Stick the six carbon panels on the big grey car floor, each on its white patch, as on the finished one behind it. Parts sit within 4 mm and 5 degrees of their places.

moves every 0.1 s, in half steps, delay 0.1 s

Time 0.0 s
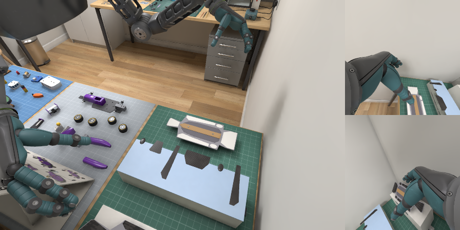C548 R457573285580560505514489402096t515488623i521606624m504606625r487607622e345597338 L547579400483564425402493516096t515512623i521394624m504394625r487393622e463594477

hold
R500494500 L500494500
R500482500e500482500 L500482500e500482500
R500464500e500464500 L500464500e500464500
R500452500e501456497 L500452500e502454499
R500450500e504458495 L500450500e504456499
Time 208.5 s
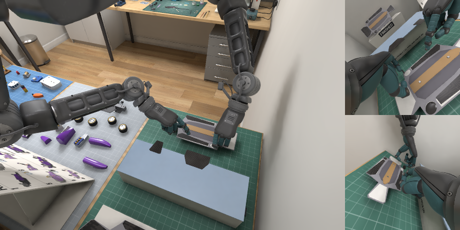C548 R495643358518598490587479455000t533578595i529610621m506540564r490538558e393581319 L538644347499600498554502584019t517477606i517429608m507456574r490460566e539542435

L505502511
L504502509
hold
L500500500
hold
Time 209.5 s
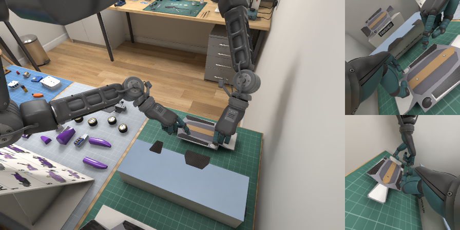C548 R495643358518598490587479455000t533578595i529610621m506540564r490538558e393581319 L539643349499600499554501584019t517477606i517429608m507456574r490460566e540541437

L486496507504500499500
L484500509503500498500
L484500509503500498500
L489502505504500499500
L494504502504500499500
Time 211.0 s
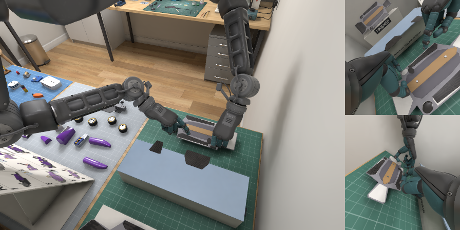C548 R495643358518598490587479455000t533578595i529610621m506540564r490538558e393581319 L537645347501600505554495584019t517477606i517430607m507456574r490460566e539540432

hold
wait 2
L502500499e502494492
Lt500498500i500502500e503486486
R489500505 L497500499500488500500t500495500i500504500
R474500515 L497500502499470498500t500499500i500501500e512468497
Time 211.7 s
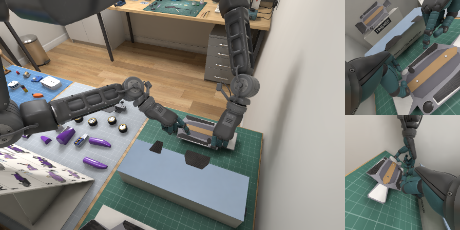C548 R495643358518598490587479455000t533578595i529610621m506540564r490538558e393581319 L537645347501600505554495584019t517477606i517430607m507456574r490460566e539538431

R458498524 L492502503497452499500i500501500
R452498528501498502500 L491500501497442499500t500501500i500501500
R458500524 L491500504497452499500t500499499i500503499m500500498r500500498
R473500514 L497500502499470498500t500498500i500500501m499500500r501500500
R486498507 L500500500500482500500t500498499i500502499m500500499r500500499
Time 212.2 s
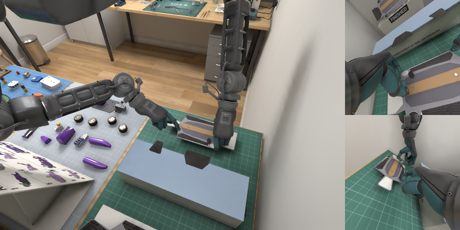C548 R485643363517598491587480455000t533578595i529610621m506540564r490538558e387579321 L535645347501600504517496598015t517475606i517433607m507456574r490460566e541526425

R487500506 L499498498498484501500t500500501i500500501m500500501r500500501e499490491
R488500508 L498500501500484500500t500498500i500503499m500500499r500500499e501496502
R487500509 L499502506502486499500t500500501i500501500m500500501r500500501
R487500506 L497500502500486500500t500499500i500499500
R487500506e498496494 L497500499499484498500i500499500
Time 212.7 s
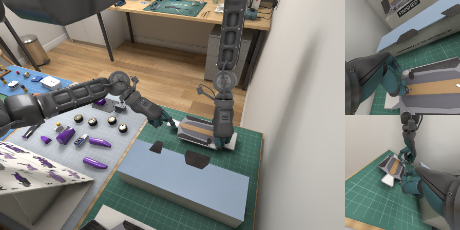C548 R482643365517598491587480455000t533578595i529610621m506540564r490538558e385578321 L535645348500600503502497600012t517473606i518435607m506456573r490460565e541523422

R486500507e495496493 L497500499499480498500
R476500511500498500500 L494500499497462499500e501504504
R469500519501498502500 L492500503497444499500e505522521
R479498512 L489502505499436498500e504540534
L491502504499436498500e499560542
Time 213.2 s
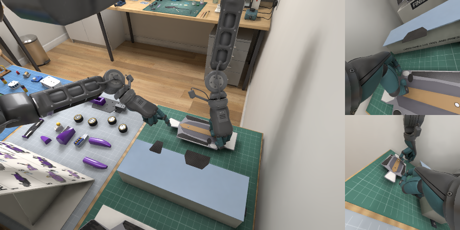C548 R476643368517598491588481456000t533578595i529610621m506540564r490538558e383577321 L534645348500600502472498596012t517472606i518434607m506456574r490460566e541524423

R500500500 L491500504497436499500e493576546
L491500504496434498500e482588544
L489500502498434497500e468594539
L491500501498436497500e456594528
L495502503498436497500e454578510
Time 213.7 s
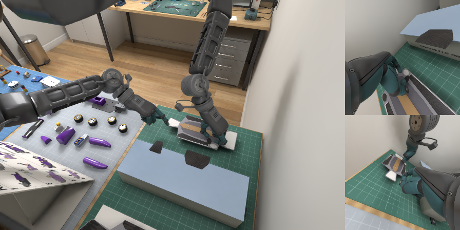C548 R476642369517598491588481456000t533578595i529610621m506540564r490538558e382576321 L531646348500600500422500562012t517472606i518434607m506456574r490460566e537544434

L493502505498436497500
L491500501498444497500
L493500500498458497500
L497500502499476498500
hold
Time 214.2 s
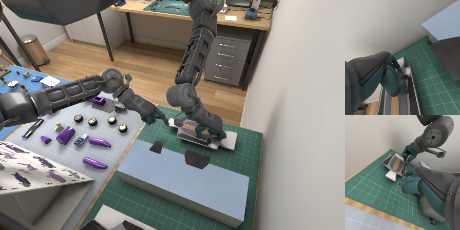C548 R475643369517598491588481456000t533578595i529610621m506540564r490538558e382576321 L529646349502600499401502512012t517472606i518434607m506456574r490460566e526559432

L500500500
hold
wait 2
L502506499
L500510500
L500512500
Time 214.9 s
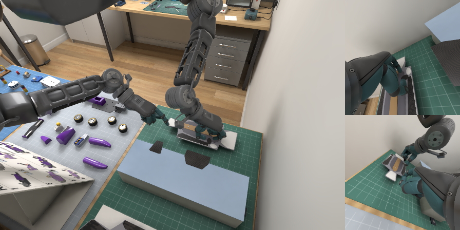C548 R476643369517598491588481456000t533578595i529610621m506540564r490538558e382576321 L529646349502600500401502511012t517472606i518434607m506456574r490460566e526559432

L501512502e499500496
L501512502
L500508500
hold
hold
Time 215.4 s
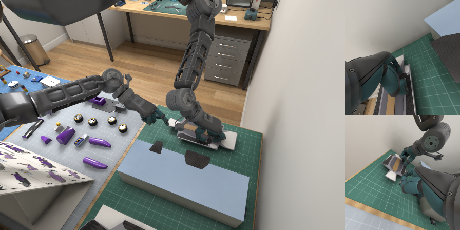C548 R476643369517598491588481456000t533578595i529610621m506540564r490538558e382577321 L529649350502600500401502511012t517472606i518434607m506456574r490460566e525559431

hold
Lt500495500i500505500
hold
L501500502
Li501505500
Lt500499500
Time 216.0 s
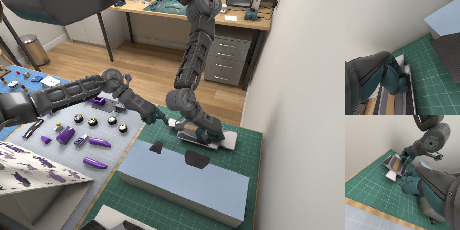C548 R476643369517598491588481456000t533578595i529610621m506540564r490538558e382577321 L530649350502600500401502511005t517467606i518439608m506456574r490460566e525559431

Lt500502500i500505500
Lt501501500i500501500
Lt501500499i500501499m500500498r500500498
Lt500497499i500501499m500500497r500500497
Li500502499m500500497
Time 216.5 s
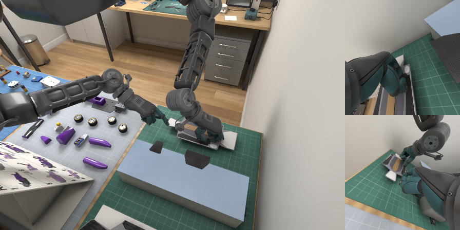C548 R476643369517598491588481456000t533578595i529610621m506540564r490538558e382577321 L530649350502600500401502511004t518468606i518442608m506456573r490460565e525559431

Lm500500497r500499498
Lt500499499r500499498
hold
hold
hold
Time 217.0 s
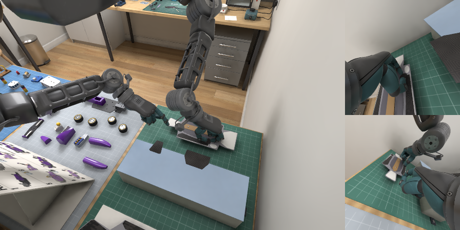C548 R476643369517598491588481456000t533578595i529610621m506540564r490538558e382577321 L530649350502600500401502511004t518467606i518441608m507456569r490459562e525559431

hold
L500498500
L500494500
L500490500
L500490500500502500500
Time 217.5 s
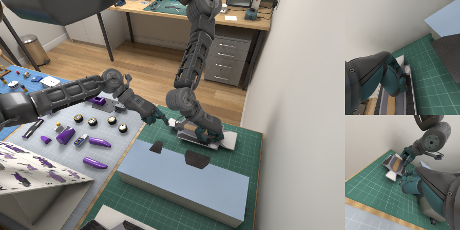C548 R476643369517598491588481456000t533578595i529610621m506540564r490538558e382577321 L529648350502600499401502511004t518467606i518441608m507456569r490459562e526559431

L502494499503514501500
L504498499504530502500
L506498498505542504500e527474515
L506498498508550504500
L508498497508552504500
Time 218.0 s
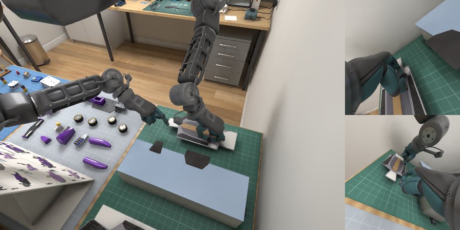C548 R476643369517598491588481456000t533578595i529610621m506540564r490538558e382577321 L530647349501600502406500534004t518467606i518441608m507456569r490459562e529556434

L506500498508552504500e526466514
L506500498506552505500
L505498497506554505500
L506498498508554504500e523462501
L508498497508552504500e517468500
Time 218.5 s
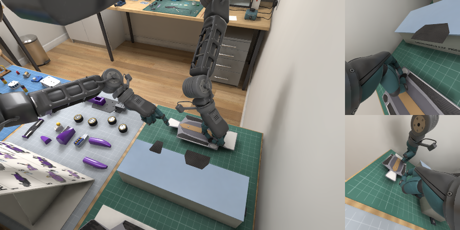C548 R475643369517598491588481456000t533578595i529610621m506540564r490538558e382576321 L532647349500600509434493575004t518467606i518441608m507456569r490459562e536547437

L508500497508552504500e511478502
L504500499508552504500e510480500
L505498497508554504500e508480494
L505498497508554504500e507480488
L504500499508554504500e505478482
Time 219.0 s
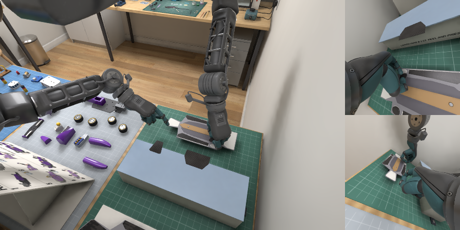C548 R476642369517598491588481456000t533578595i529610621m506540564r490538558e382576321 L534646348503599515482485597004t518467606i518441608m507456569r490459562e540539436

L504500499509552506500e504472471
L506498498506550505500
L505498497506548505500
L502498499505544504500e491522501
L499498498505540504500
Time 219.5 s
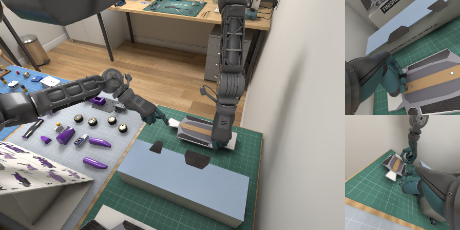C548 R476642369517598491588481456000t533578595i529610621m506540564r490538558e382577321 L536646348507598519523480595004t518467606i518441608m507456569r490459562e540535430

L501500502504526502500
L501500497501512502500
hold
L498500501
hold
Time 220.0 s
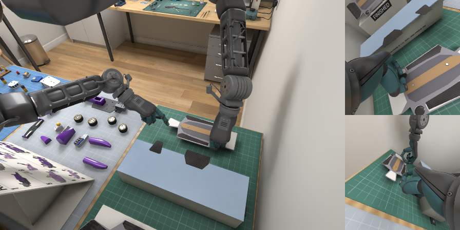C548 R475643369517598491588481456000t533578595i529610621m506540564r490538558e382576321 L535646348508598519538479590004t518467606i518441608m507456569r490459562e538540431

hold
L502504499
L502508499
L502508499
L502506499
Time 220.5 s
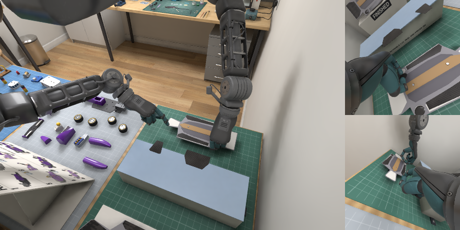C548 R476643369517598491588481456000t533578595i529610621m506540564r490538558e382576321 L536647348508598519538479590004t518467606i518441608m507456569r490459562e538541431

L502504499
L500504500
hold
L500502500
hold
hold
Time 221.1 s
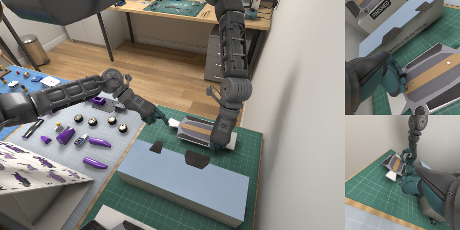C548 R476643369517598491588481456000t533578595i529610621m506540564r490538558e382576321 L536648347508598519538479590004t518467606i518441608m507456569r490459562e537542430

hold
L501502502
hold
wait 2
L498500497497500502500t500499500i500501499
L495500493492500503500t501500500i500501500
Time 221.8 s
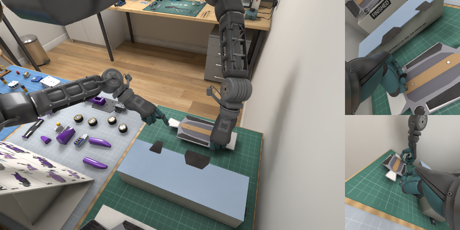C548 R476643369517598491588481456000t533578595i529610621m506540564r490538558e382576321 L536648348508598519538479590004t518467606i518441608m507456569r490459562e537542431

L495500493492500503500t500502500i500498500
L495498493492500503500t500505500i500495500
L498498494492500503500t499506501i499492500m500500501r500500501
L498500497t500503500i499494500m500500503r500501503
L498500497498500501500m500500504
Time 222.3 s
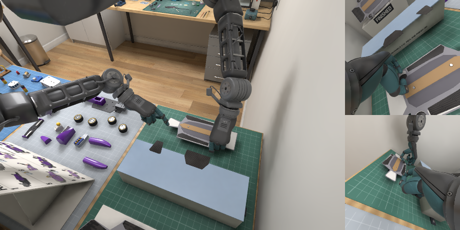C548 R476643369517598491588481456000t533578595i529610621m506540564r490538558e382576321 L535648346505599512538487591012t517472607i518435608m507456570r490459562e537544433

Lr500501503
hold
Lm500500501
L501500502
L503500505
L506502505499498498500
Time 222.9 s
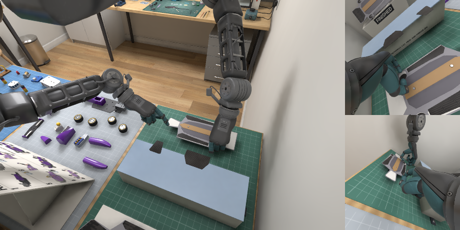C548 R476643369517598491588481456000t533578595i529610621m506540564r490538558e382576321 L535648346505599512539487591012t518472606i517434608m507456574r490460566e537544433

L506502508
L504500509
L504500509
L503500508
L500500507
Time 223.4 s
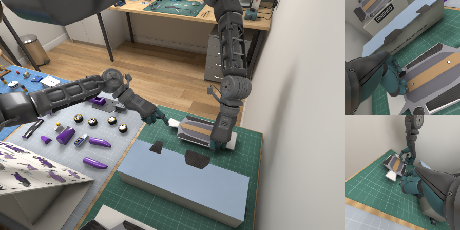C548 R476643369517598491588481456000t533578595i529610621m506540564r490538558e382576321 L536648348506599511538487592012t518472606i517434608m507456574r490460566e537544435

L500500507
L502500506
L501500504
hold
L498500497
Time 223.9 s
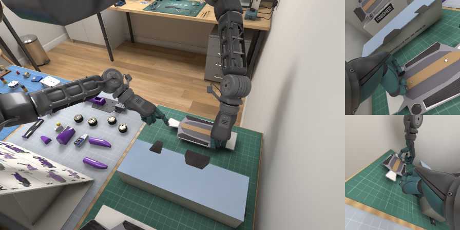C548 R476643369517598491588481456000t533578595i529610621m506540564r490538558e382576321 L536648349506599511538487592012t518472606i517434608m507456574r490460566e538544437

L498500494
L497500495
L499500498
hold
hold
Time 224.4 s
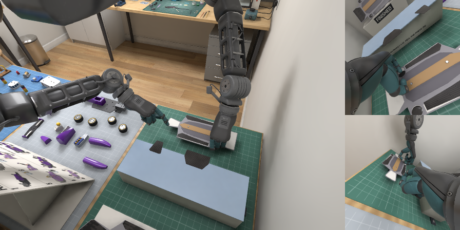C548 R476643369517598491588481456000t533578595i529610621m506540564r490538558e382576321 L536648348506599511538487592012t518472606i517434608m507456574r490460566e538544436

hold
L502500503
L502500506
L503500508
L502500506
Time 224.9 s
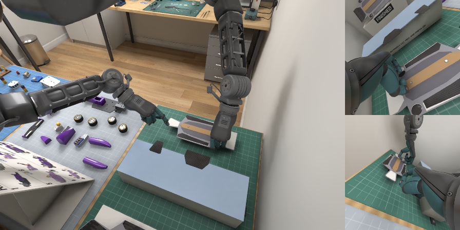C548 R476643369517598491588481456000t533578595i529610621m506540564r490538558e382576321 L536648349506599511538487592012t518472606i517434608m507456574r490460566e538544437

L502498503497500502500
L501496502492500503500
L498496501489500505500
L500496500489500505500
L500498500492500503500
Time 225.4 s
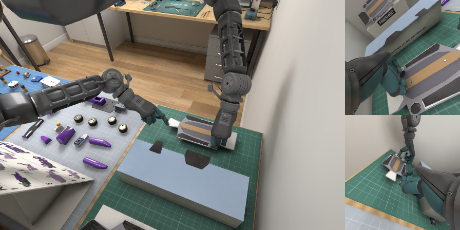C548 R476643369517598491588481456000t533578595i529610621m506540564r490538558e382576321 L536647350503600506538494592012t518472606i517434608m507456574r490460566e538545440

hold
hold
hold
hold
hold
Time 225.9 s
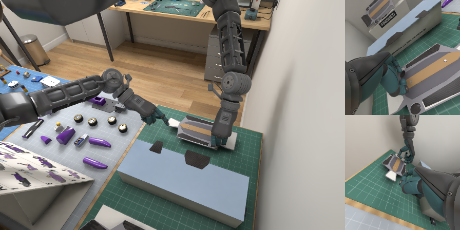C548 R476643369517598491588481456000t533578595i529610621m506540564r490538558e382576321 L537647350502600503538496593012t518472606i517434608m507456574r490460566e538547442

hold
hold
L499502498495500503500
L499502496489500505500
L499504496487500506500
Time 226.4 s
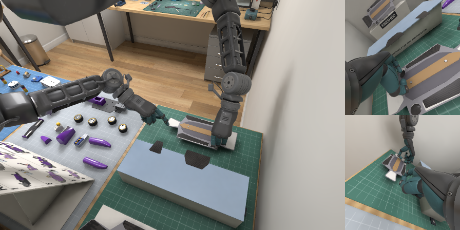C548 R476643369517598491588481456000t533578595i529610621m506540564r490538558e382576321 L536648349501600501538499593012t518472606i517434608m507456574r490460566e537547443

L499502496488500503500
L501502497492500503500
hold
hold
hold
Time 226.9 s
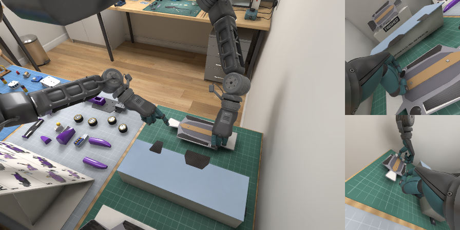C548 R476643369517598491588481456000t533578595i529610621m506540564r490538558e382576321 L536648348498600494538506592012t518472606i517434608m507456574r490460566e535552446

hold
hold
hold
hold
L499500498503500498500
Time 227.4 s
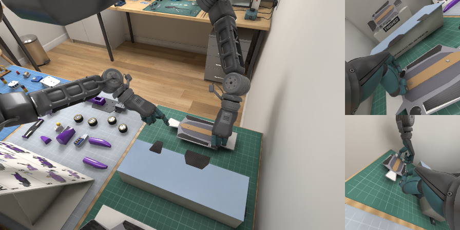C548 R476643369517598491588481456000t533578595i529610621m506540564r490538558e382576321 L536648348498600494538506592012t518472606i517434608m507456574r490460566e535552446

L499502496507500495500e508484480
L499502496
L502504499504500499500
hold
hold
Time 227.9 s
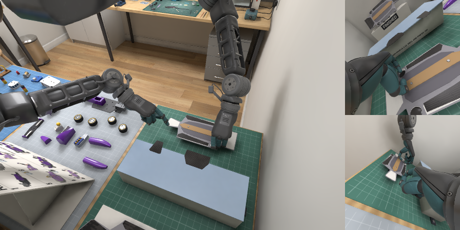C548 R475643369517598491588481456000t533578595i529610621m506540564r490538558e382576321 L536649348500600498538502593012t518472606i517434608m507456574r490460566e536550443

hold
hold
hold
Lt500495500i501505500
L499502503
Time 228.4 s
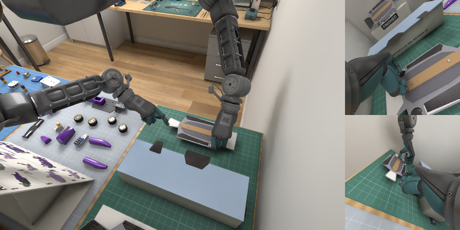C548 R476643369517598491588481456000t533578595i529610621m506540564r490538558e382576321 L536649348500600498538502593012t518472606i517434608m507456574r490460566e536550443

hold
Li500505500
hold
Lt500499500
Lt500498500
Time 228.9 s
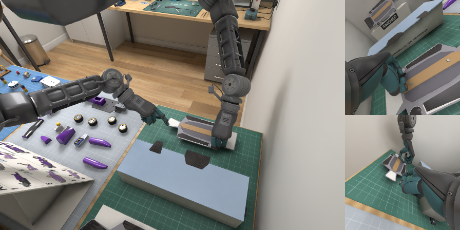C548 R476643369517598491588481456000t533578595i529610621m506540564r490538558e382576321 L536649348500600498538502593003t518467606i518442608m507456574r490460566e536550443

Lt500501500
Lt500500499i500502499m500500499r500500499
Lm500500497r500499498
Lt500499500r500500497
Lm500500497r500500497
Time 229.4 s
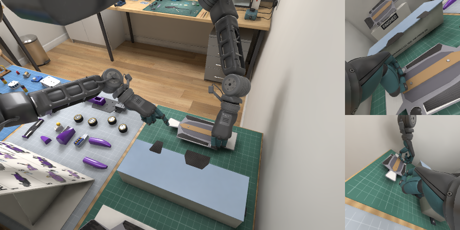C548 R476643369517598491588481456000t533578595i529610621m506540564r490538558e382576321 L536649348500600498538502593001t518466605i519443607m507456572r490459564e536550443

L500500500497500499500t500499500i500502500r500500498
L500498500496500501500m500500498
L500496500492500503500r500499499
L500494500492500503500t500498500i500502500
L501496502495500503500i500502499
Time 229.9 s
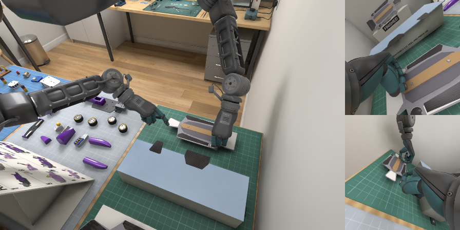C548 R476643369517598491588481456000t533578595i529610621m506540564r490538558e382576321 L536648348499600494538506592000t518465605i519445607m507456569r490459561e535551445

Lt500498501i500498501m500500502r500501505
Lt500499501
hold
Lm499500502
L500500500m499500504
Lm500500502
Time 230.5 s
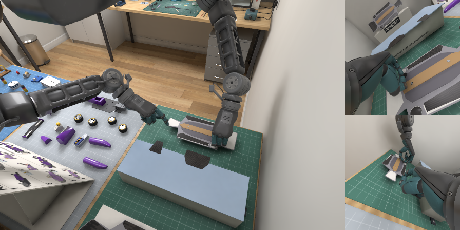C548 R476643369517598491588481456000t533578595i529610621m506540564r490538558e382576321 L536648348498600493538508592000t518463607i519443608m507456571r490460566e535552446

L497500499m500500502
hold
hold
hold
L500496500t500508500i499492500
L500494500
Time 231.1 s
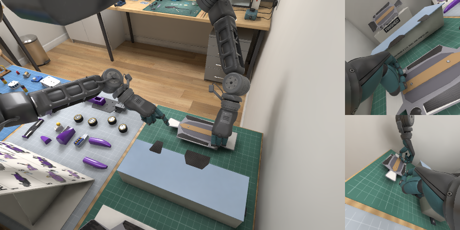C548 R476643369517598491588481456000t533578595i529610621m506540564r490538558e382576321 L536648348498600493538508592000t518463607i519443608m506457574r490460566e535552446

L501494502
L500496500
hold
hold
hold
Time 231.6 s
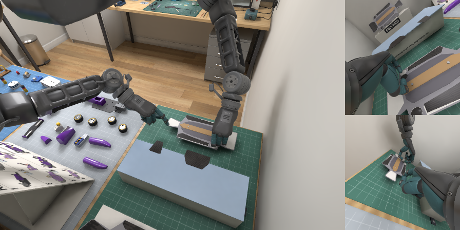C548 R476643369517598491588481456000t533578595i529610621m506540564r490538558e382576321 L536647348498600493538508592010t518471607i518435608m506457574r490460566e535551446

L500504500506500498500
L500508500513500494500
L502510499514500493500
L502510499513500494500
L500506500508500497500
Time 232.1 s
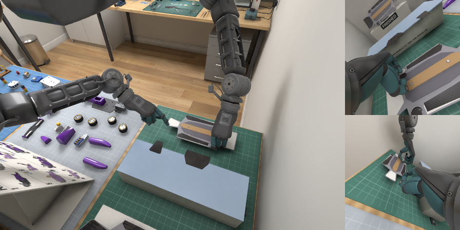C548 R476643369517598491588481456000t533578595i529610621m506540564r490538558e382576321 L536648348501600501538499593010t518471607i518435608m506457574r490460566e536549442

L499502498
L501502497498500501500
L499502496t499501500
L498500497
L497500495
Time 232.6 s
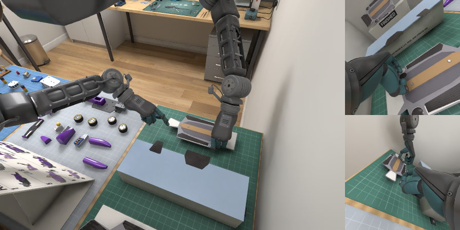C548 R476643369517598491588481456000t533578595i529610621m506540564r490538558e382576321 L536649347502600502538497592011t517471606i518435608m506457574r490460566e536549440

L498498497
L499496498
L500494500497500499500
L499494498496500501500
L499494498495500503500
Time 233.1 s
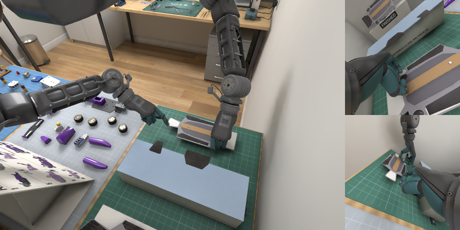C548 R476643369517598491588481456000t533578595i529610621m506540564r490538558e382576321 L536648347502600501538499593011t517472607i518435608m506457574r490460566e536548440

L501494497
L501498497498500501500
hold
hold
hold
L502502506502500499500
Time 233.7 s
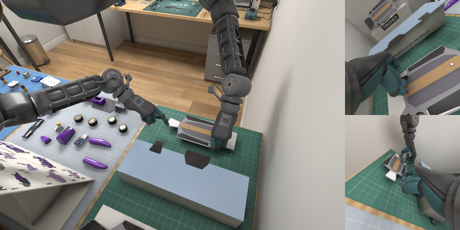C548 R475643369517598491588481456000t533578595i529610621m506540564r490538558e382576321 L536647346500600499538501593011t517472607i518435608m506457574r490460566e536549442

L502504511503500498500
L501506509503500498500
L501506504503500498500
L500506500
hold
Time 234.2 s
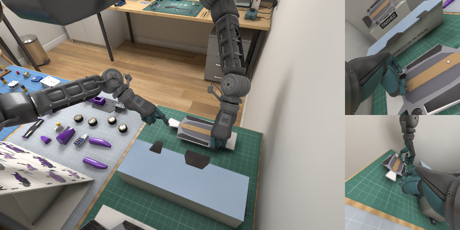C548 R475643369517598491588481456000t533578595i529610621m506540564r490538558e382576321 L536648348502600501538498593011t517472607i518435608m506457574r490460566e536549441

L498504497
L497502495
L497502495t501500500
L497500495
L498498497498500501500
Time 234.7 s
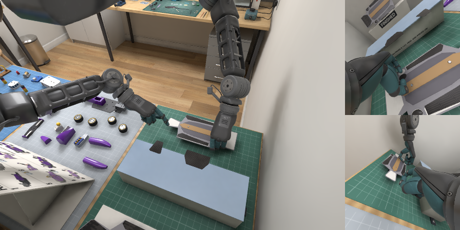C548 R476643369517598491588481456000t533578595i529610621m506540564r490538558e382576321 L536649347502600502538498593011t517472606i518435608m506457574r490460566e536549440

L499496498497500502500e503498501
L499494498497500502500
L501492497495500503500
L499494496492500503500
L499496498492500503500
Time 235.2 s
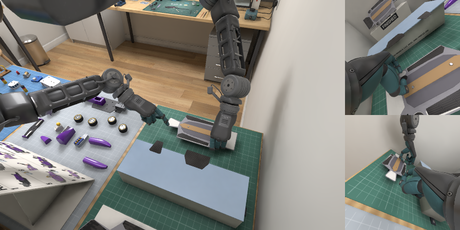C548 R476643369517598491588481456000t533578595i529610621m506540564r490538558e382577321 L535648346500600498538502593011t518472606i518435608m506457574r490460566e536550442

hold
hold
hold
hold
L503500505503498498500
